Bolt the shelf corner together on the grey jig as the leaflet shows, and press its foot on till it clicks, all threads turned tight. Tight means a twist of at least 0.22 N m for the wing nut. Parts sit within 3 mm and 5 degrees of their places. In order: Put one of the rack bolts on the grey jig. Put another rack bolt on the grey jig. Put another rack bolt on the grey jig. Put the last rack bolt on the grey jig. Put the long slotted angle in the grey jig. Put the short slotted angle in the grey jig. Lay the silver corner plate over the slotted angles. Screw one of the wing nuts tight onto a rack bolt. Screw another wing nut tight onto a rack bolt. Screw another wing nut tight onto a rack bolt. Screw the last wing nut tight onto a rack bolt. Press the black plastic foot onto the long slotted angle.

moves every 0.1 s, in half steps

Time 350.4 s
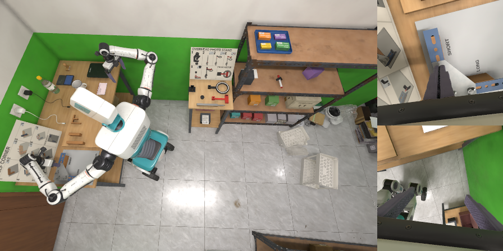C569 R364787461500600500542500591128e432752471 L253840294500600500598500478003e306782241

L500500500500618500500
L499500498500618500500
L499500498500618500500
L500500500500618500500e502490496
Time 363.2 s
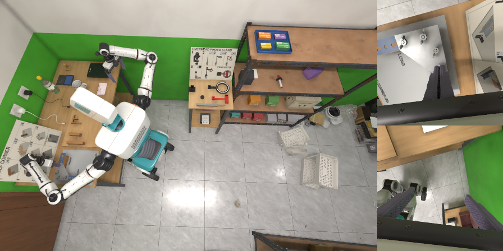C569 R364787461500600500542500591128e432752471 L253840294500600500403500523003e306783241

L500500500500618500500e498496501
L500500500500618500500
L500500500500618500500
L501500502500618500500
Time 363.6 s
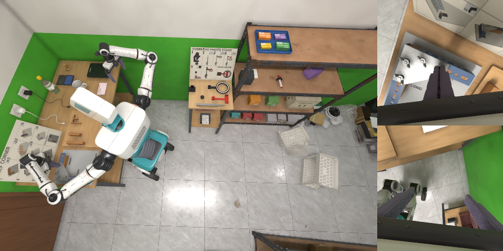C569 R364787461500600500542500591128e432752471 L253840294500600500457500590003e306782241

L501500502500618500500e498496501
L500500500500618500500
L502500499500618500500
L502500499500616500500
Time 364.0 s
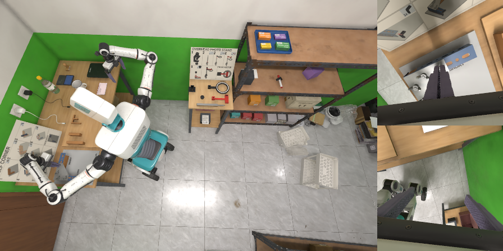C569 R364787461500600500542500591128e432752471 L253840294500600500544500590003e306782241

L502500499500618500500e498496501
L502500499499618498500
L502500499497618500500
L502500499498618501500
